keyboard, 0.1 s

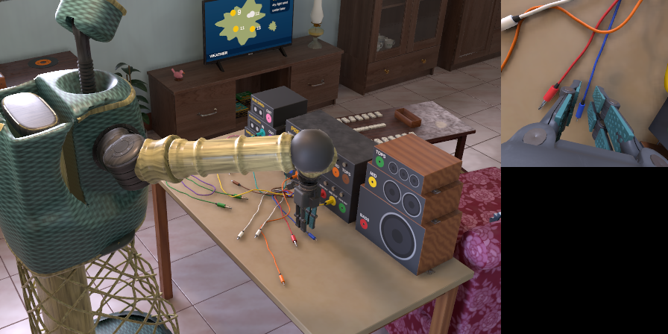R 205 1309 1788, -1 100 0, 84 1 54, 24. Base. Camera 1350, 1 52 86, 100 -1 0

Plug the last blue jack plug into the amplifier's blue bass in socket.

> f5 w2 x6
